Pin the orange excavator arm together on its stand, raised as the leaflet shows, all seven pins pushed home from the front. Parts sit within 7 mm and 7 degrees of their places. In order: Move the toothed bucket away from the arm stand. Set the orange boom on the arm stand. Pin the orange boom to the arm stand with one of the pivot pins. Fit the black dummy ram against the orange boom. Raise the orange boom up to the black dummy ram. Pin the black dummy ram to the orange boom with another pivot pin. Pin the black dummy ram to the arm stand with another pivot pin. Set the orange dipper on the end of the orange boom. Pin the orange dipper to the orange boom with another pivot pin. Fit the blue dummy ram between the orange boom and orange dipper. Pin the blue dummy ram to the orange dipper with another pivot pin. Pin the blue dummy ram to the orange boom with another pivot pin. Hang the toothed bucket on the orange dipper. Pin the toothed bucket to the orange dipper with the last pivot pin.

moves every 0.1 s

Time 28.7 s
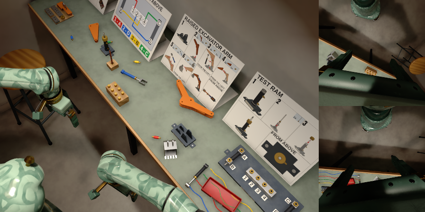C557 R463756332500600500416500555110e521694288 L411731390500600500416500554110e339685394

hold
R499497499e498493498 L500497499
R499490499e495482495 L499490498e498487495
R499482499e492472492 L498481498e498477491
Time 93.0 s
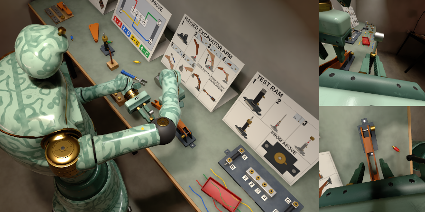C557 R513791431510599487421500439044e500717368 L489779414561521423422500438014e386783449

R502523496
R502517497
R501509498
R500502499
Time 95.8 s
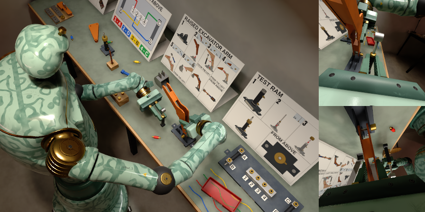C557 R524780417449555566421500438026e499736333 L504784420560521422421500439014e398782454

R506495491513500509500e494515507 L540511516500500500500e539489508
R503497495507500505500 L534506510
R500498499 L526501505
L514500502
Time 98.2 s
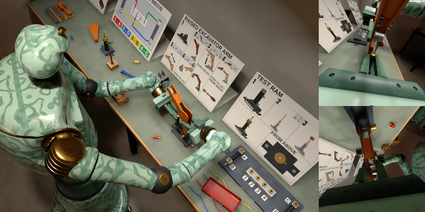C557 R525779416446546570421501438026e497740335 L519787423559525423421501439014e415776456

L501500498
L502499497
hold
L501499499
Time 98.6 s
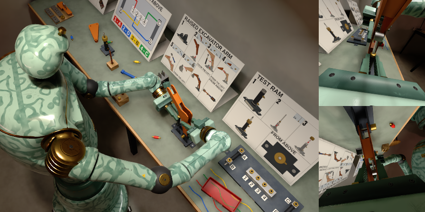C557 R525779416446546570421501438026e497740335 L520787422559525423421501439014e416776456

hold
L499499499
L499499498
L500499497
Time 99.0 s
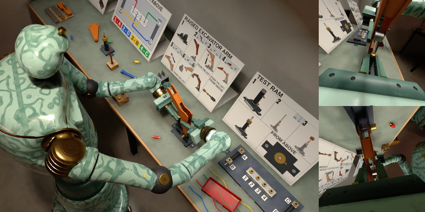C557 R525779416446546570421501438026e497740335 L520787421559525423421501439014e416776456

L501499498
L501499499
hold
hold
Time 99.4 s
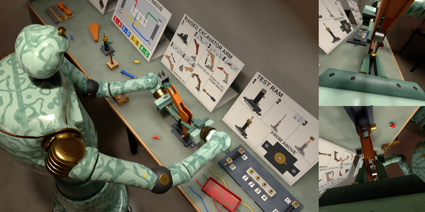C557 R525779416446546570421501438026e497740335 L521787421559525423421501439014e417776455

L502500496
L505500492
L506501491
L505502492
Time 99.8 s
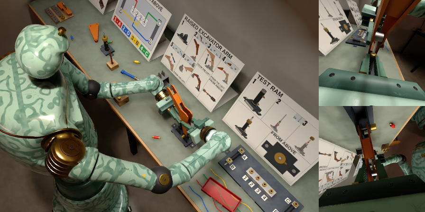C557 R525779416446546570421501438026e497740335 L523788418559525423421501439014e419775454

L502501495
hold
hold
R499499500500500500522
hold
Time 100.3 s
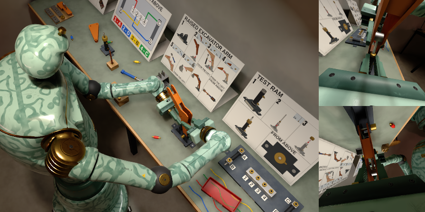C557 R525779416446547570421501438026e497740335 L524788417559525424421501439014e419774453

hold
hold
R501499498
R508493490e500500500
